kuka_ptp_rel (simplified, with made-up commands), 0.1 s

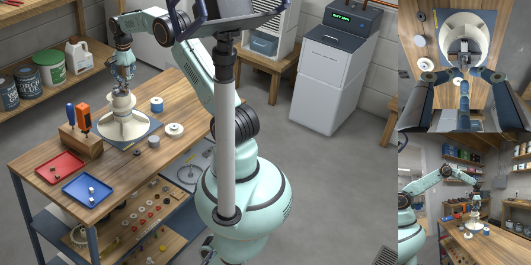R joints 27 45 66 3 64 15, 561 -284 1007, 0 0 -100, 73 -68 0, 23, tips 0 -19 146, 17 10 147, -17 9 147. Torso joints 311. Base. Camera -331 1098 2045, 29 -72 -63, -92 -40 3

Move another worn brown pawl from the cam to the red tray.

PTP_REL {A1 -0.01, A2 0.34, A3 0.22, A4 0.01, A5 -0.55, A6 -0.01}
